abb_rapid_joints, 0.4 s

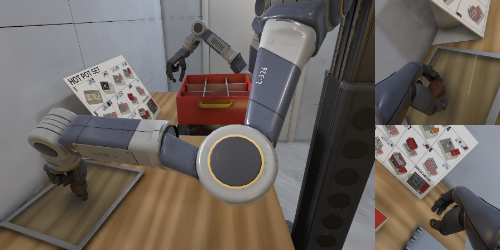R joints 64 31 -39 104 41 -94 -23, 463 -347 143, 0 0 -100, 96 26 0, 14, tips 15 32 125, 24 61 126, 6 61 125, -10 40 66, -22 39 60. L joints 58 50 -73 70 71 -60 -41, 560 286 26, 0 0 -100, -76 65 0, 38, tips 15 -20 124, 24 -73 126, 6 -73 125, -10 -40 66, -22 -39 59. Torso joints 599. Base. Camera 190 653 399, 21 -88 -43, -98 -21 -5
T_ROB_R: MoveAbsJ [63.6,31.5,-38.7,104.0,41.4,-93.7,-23.2], vmax, fine, tool0;
T_ROB_R: g_MoveTo 14.2;
T_ROB_R: Set_thumb [14.7,31.9,124.9];
T_ROB_R: Set_index [23.5,61.0,125.6];
T_ROB_R: Set_middle [5.8,61.3,125.4];
T_ROB_R: Set_ring [-10.1,40.2,65.9];
T_ROB_R: Set_little [-21.8,38.8,59.8];
T_ROB_L: MoveAbsJ [58.3,50.3,-72.9,69.6,70.7,-59.6,-41.5], vmax, fine, tool0;
T_ROB_L: g_MoveTo 37.9;
T_ROB_L: Set_thumb [15.2,-19.6,124.5];
T_ROB_L: Set_index [24.1,-72.5,125.5];
T_ROB_L: Set_middle [6.2,-72.7,125.2];
T_ROB_L: Set_ring [-10.1,-39.9,65.6];
T_ROB_L: Set_little [-21.7,-38.6,59.4];
Set_torso [599.2];
Set_base [0.0,0.0,0.0];

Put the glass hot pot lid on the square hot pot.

T_ROB_R: g_MoveTo 14.6;
T_ROB_R: Set_thumb [14.7,31.4,124.9];
T_ROB_R: Set_index [23.5,61.9,125.6];
T_ROB_R: Set_little [-21.5,38.7,59.8];
T_ROB_L: MoveAbsJ [58.2,50.2,-72.9,69.5,70.7,-59.5,-41.5], vmax, fine, tool0;
T_ROB_L: g_MoveTo 23.4;
T_ROB_L: Set_thumb [15.3,-26.4,124.5];
T_ROB_L: Set_index [24.2,-62.4,125.6];
T_ROB_L: Set_middle [6.2,-64.3,125.2];
T_ROB_L: Set_little [-21.3,-38.9,58.9];
